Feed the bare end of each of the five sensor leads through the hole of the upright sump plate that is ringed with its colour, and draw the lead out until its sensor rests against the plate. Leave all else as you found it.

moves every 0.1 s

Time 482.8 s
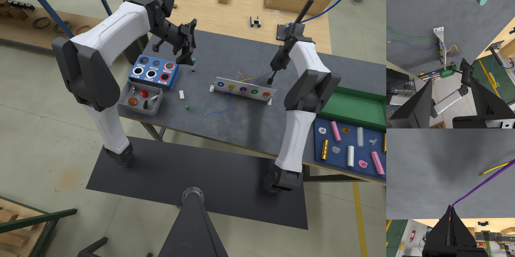C568 R611655405529582549418495557002 L498611380578562504515475596075

hold
hold
R506516501500501500500
R498531498497501502518
R498533497496501502500
R499522499
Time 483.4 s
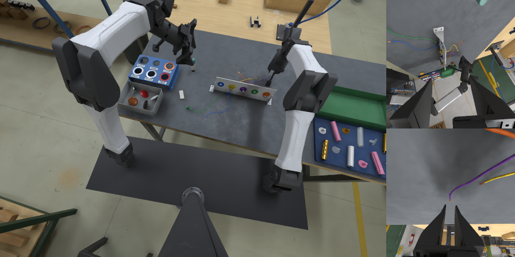C568 R610661404527584547418495557020 L498611380578562504515475596075

R499500498
R499483495
R497474492
R498469491
R499471496
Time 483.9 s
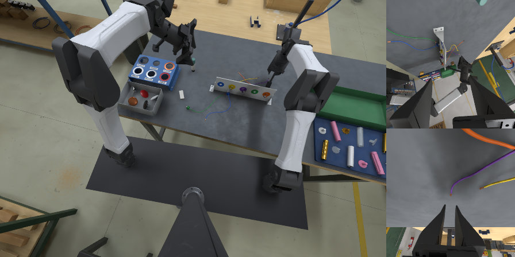C568 R609659401527585544418496557020 L498611380578562504515475596075

hold
R500485500
hold
R498486498
R496475489500501500500
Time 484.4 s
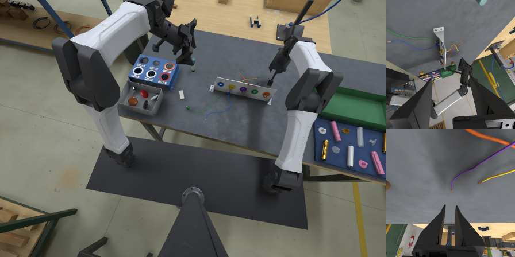C568 R609655401527585545418496557020 L498611380578562504515475596075

R493462478499500500503
R487452471499496500500
R481451470499491501500
R474461472499485501500
R469476475499481501500
